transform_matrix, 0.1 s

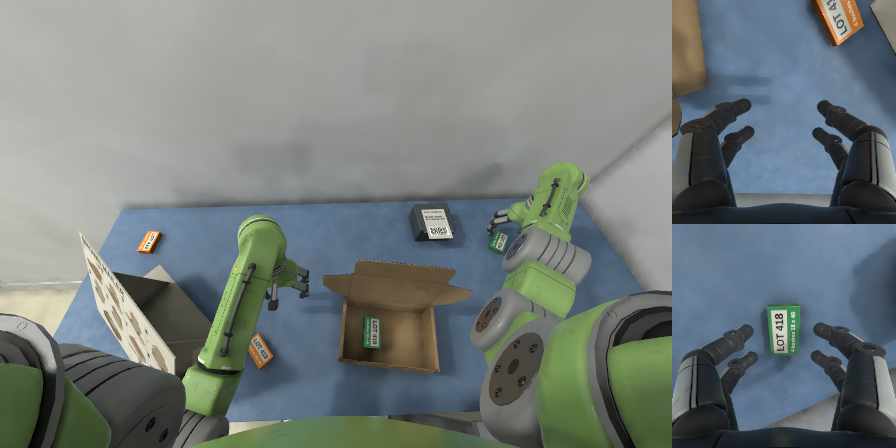R 519 -574 58, 0 0 -100, 61 80 0, 66, tips 18 -41 146, 18 41 146, -18 41 146, -18 -41 146. L 339 122 122, 0 0 -100, 0 100 0, 73, tips 18 45 147, 18 -45 147, -18 -45 147, -18 44 147. Base. Head -2 56. Camera 103 -4 770, 56 -2 -83, -3 -100 0
right matrix: -0.796 0.605 -0.002 0.519 0.605 0.796 0.003 -0.574 0.003 0.001 -1.000 0.058; gripper: 0.066; thumb: 0.018 -0.041 0.146; index: 0.018 0.041 0.146; middle: -0.018 0.041 0.146; ring: -0.018 -0.041 0.146
left matrix: -1.000 -0.005 0.000 0.339 -0.005 1.000 0.000 0.122 0.000 0.000 -1.000 0.122; gripper: 0.073; thumb: 0.018 0.045 0.147; index: 0.018 -0.045 0.147; middle: -0.018 -0.045 0.147; ring: -0.018 0.044 0.147
base: 0.000 0.000 0.000
head: -0.033 0.978

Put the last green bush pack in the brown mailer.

right matrix: -0.798 0.602 0.000 0.518 0.602 0.798 0.001 -0.574 0.000 0.001 -1.000 0.031; gripper: 0.058; thumb: 0.018 -0.036 0.146; index: 0.018 0.036 0.146; middle: -0.018 0.036 0.146; ring: -0.018 -0.036 0.146
left matrix: -1.000 -0.005 0.000 0.339 -0.005 1.000 0.000 0.121 0.000 0.000 -1.000 0.122; ring: -0.018 0.045 0.147
